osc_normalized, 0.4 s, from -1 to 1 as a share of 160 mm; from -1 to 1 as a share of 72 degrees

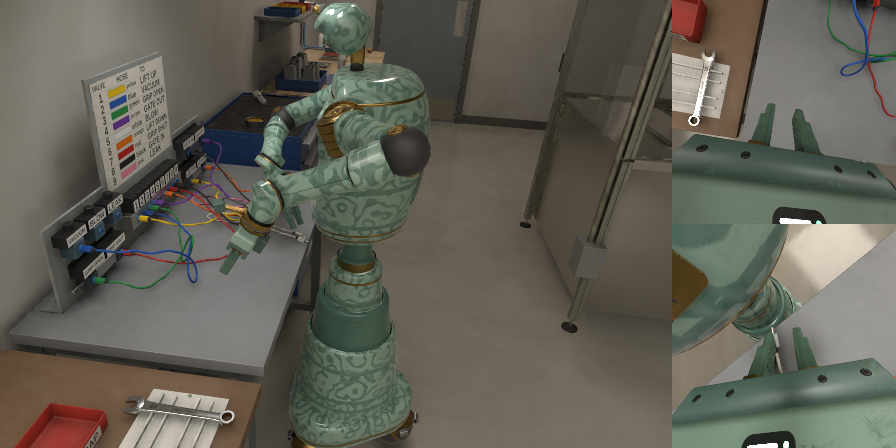R 195 31 79, -45 22 -87, 45 89 0, 26. L 257 482 203, 50 0 -87, 0 -100 0, 26. Base. Camera -82 1394 827, 10 -88 -47, -99 -14 5

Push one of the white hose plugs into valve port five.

[-0.030, -0.063, -0.265, 0.000, 0.000, 0.000, 0.54, 0.000, 0.000, 0.000, 0.000, 0.000, 0.000, 0.54, 0.000, 0.000, 0.000]
